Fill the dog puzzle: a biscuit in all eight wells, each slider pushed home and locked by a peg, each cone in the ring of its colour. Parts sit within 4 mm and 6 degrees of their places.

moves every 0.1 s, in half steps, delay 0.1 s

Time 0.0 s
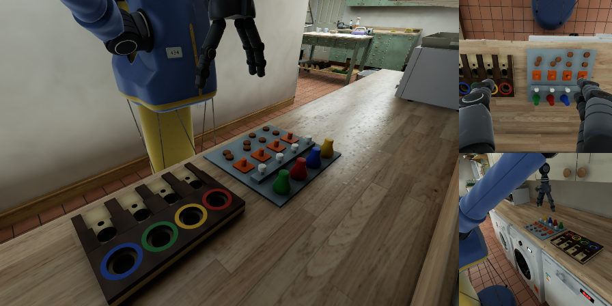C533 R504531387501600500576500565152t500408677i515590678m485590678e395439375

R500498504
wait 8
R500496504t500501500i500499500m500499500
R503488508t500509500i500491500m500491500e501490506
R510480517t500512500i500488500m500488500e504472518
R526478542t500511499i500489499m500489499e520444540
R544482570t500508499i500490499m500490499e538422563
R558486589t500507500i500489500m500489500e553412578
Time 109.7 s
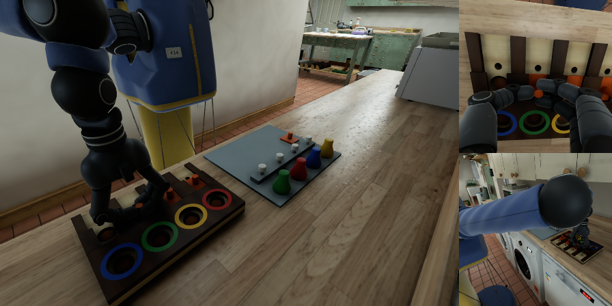C533 R455588329505600506572492569001t500487658i515511659m485509659e351479364

hold
Rt500503498i500498499m500499499
R500496504t500498500i500503500m500504500
Rt500492501i500508501m500509501
R500494504t500491501i500509501m500511501
R500482504t500492500i500509500m500510500
R500470504t500496500i500504500m500505500
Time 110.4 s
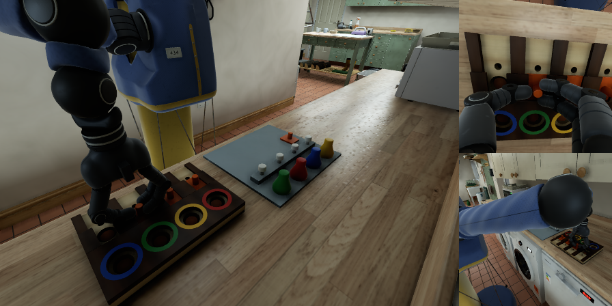C533 R455588329505600505572492569013t500481659i515517660m485517660e351479364

R507466509t500499500m500501500
R518470521
R544476540500500500500e528484496
R568482560e545480492
R581490573e557482489
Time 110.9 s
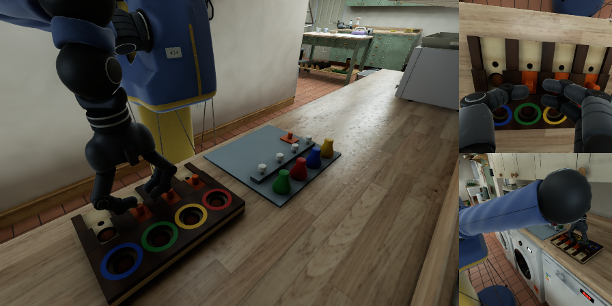C533 R459582333506600505572492568021t500477659i515521660m485521660e353475365

R585494579e563488486
R585496579e565490486
R585496581e571490488
R583496579e574488492
R585496581
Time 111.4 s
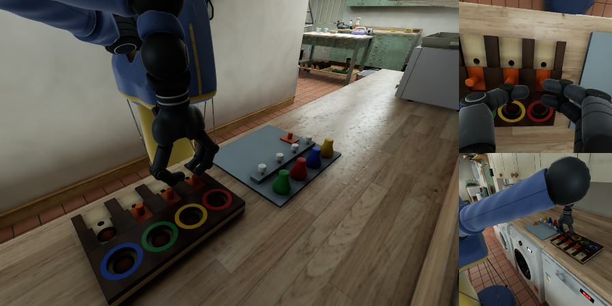C533 R481581352505600505573493568021t500478659i515521660m485521660e371470362

R585496579
R587498579e584494495
R585498579e584492499
R585496579e589492502
R585496579e591498504
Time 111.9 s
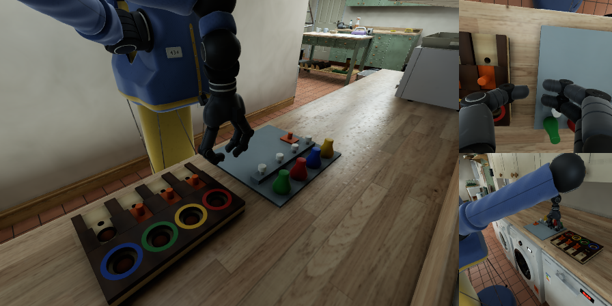C533 R504581373505600505572492569021t500478659i515521660m485521660e394466361

R585496579e593498508
R585498579e593498512
R585496579
R587498581
R585498579e596502522
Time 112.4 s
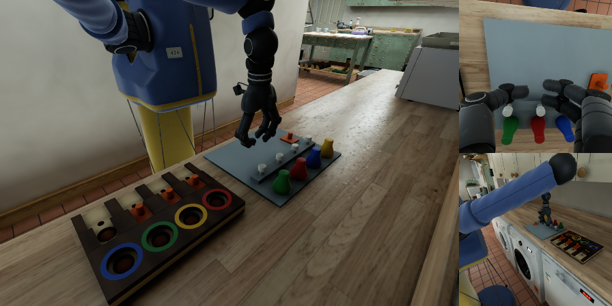C533 R526581393505600506572492568021t500478659i515521660m485521660e419464364

R587498579
R585498579
R579504573498500500500e593508530
R572510566e583508531
R555518551500500498500e562518521
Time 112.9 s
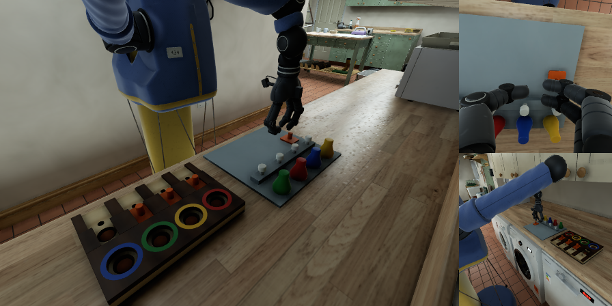C533 R548581413505600506572493569021t500478659i515521660m485521660e446464372

R535526535e541524510
R516522517
R505516508
R500506504
hold
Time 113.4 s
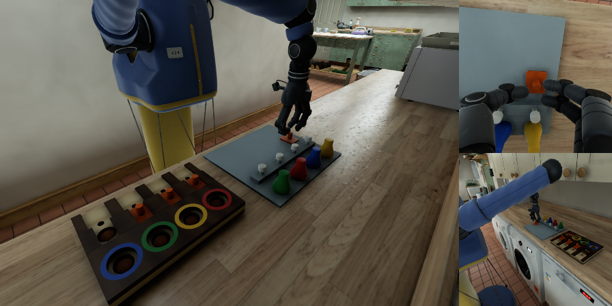C533 R557587421505600506573492568021t500478659i515521660m485521660e456467375

hold
hold
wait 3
R498500502
hold
hold
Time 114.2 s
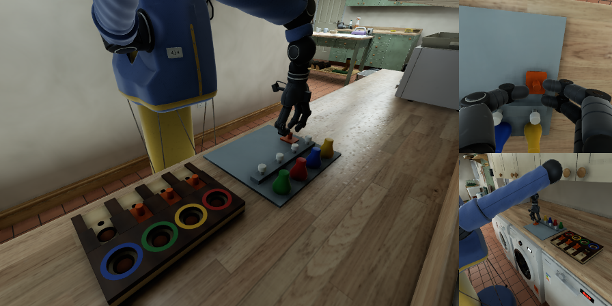C533 R557587421506600506572492568021t500478659i515521660m485521660e456468375

hold
R500506504t500506500i500495500m500495500
R500516504
R500522502i500495500m500495500
R500518502t500503500i500495500m500495500
R500512502t500503500i500495500m500495500
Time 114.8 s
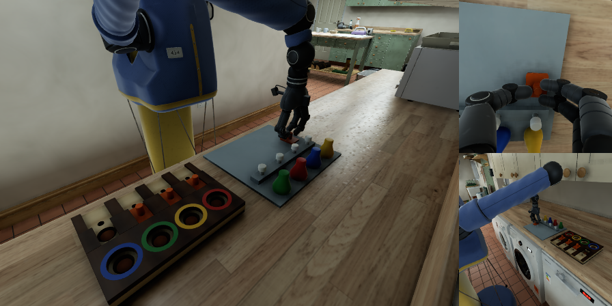C533 R557591420506600506572492568010t500483659i515516660m485516660e456470374

R500506504t500503500i500495500m500495500
Rt500504500i500495500m500495500
R500494504t500499500i500495500m500495500
R498480502i500495500m500495500
R494464499t500502498i500499498m500499498
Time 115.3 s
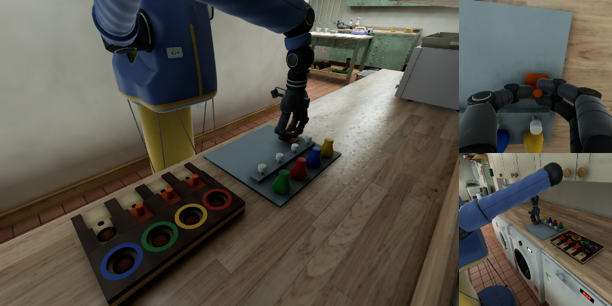C533 R557592421506600506572492568003t500485660i515511661m485510661e457471374

R473450486t500505497i500499498m500498498e465470495
R447446472t500507496i500498497m500498497e438466485
R422456455e411476472
R407474446t500505498m500496498e401490467
R401490442e395500465
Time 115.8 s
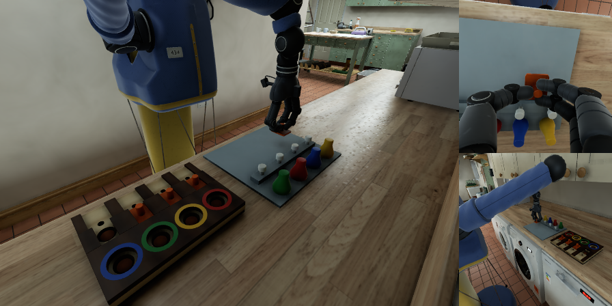C533 R544581413506600505572492568001t500486658i515510659m485510660e444464371

R401496442e393504467
R401498442e393508471
R401496442e391508475
R401498444e392510481
R401498444e390512486
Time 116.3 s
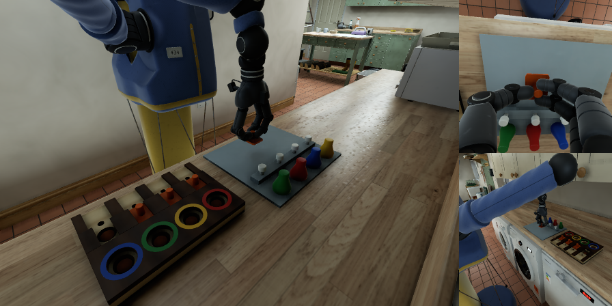C533 R518580397507600506572491569001t500487658i515510659m485509660e415464363

R401498442e389516490
R400496440e389516494
R401498442e391518497
R401498442e390520502
R401498442e392522507
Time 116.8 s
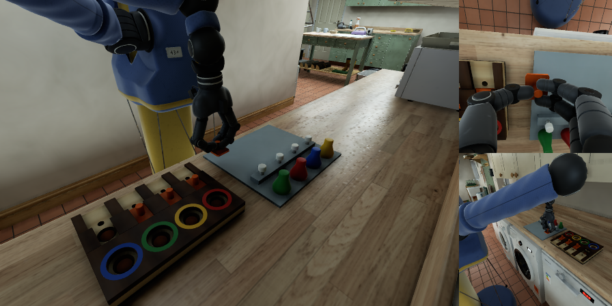C533 R492580381507600506572491569001t500487658i515510659m485509660e384467361

R401498444e393524511
R403496444e399526515
R401496442e397532517
R401496442e399532521
R401498442500500502500e406534522
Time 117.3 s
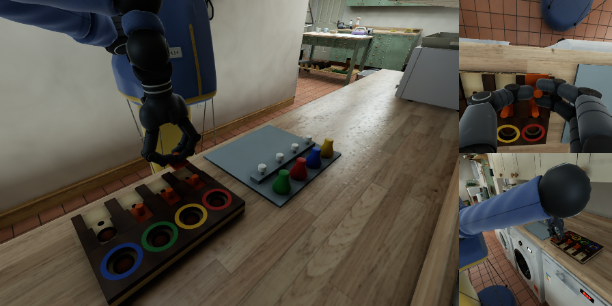C533 R465580365507600506572491568001t500487658i515510659m485509660e356474364

R403498442e410538524
R403498442e416540525
R401498442e420538529
R401498442e422536531
R407504446e436534528
